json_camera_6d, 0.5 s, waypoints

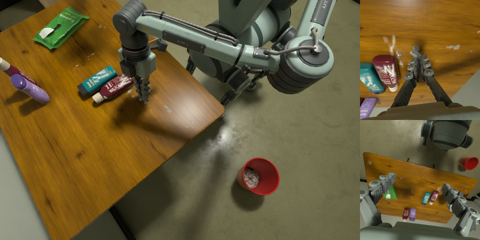R -147 -495 443, 5 35 94, 65 70 -29, 116. L -118 -85 575, -7 51 86, 82 52 -24, 4. Camera 1267, -5 -35 -94
{"right": {"position": [-0.147, -0.495, 0.443], "rotation": [0.757, -0.623, 0.196, 0.651, 0.699, -0.295], "gripper": 0.116}, "left": {"position": [-0.118, -0.085, 0.575], "rotation": [0.564, -0.690, 0.453, 0.822, 0.518, -0.236], "gripper": 0.004}}

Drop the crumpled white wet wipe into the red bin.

{"right": {"position": [-0.147, -0.495, 0.443], "rotation": [0.758, -0.623, 0.196, 0.651, 0.700, -0.294], "gripper": 0.116}, "left": {"position": [-0.052, -0.053, 0.560], "rotation": [0.564, -0.690, 0.454, 0.822, 0.518, -0.236], "gripper": 0.006}}
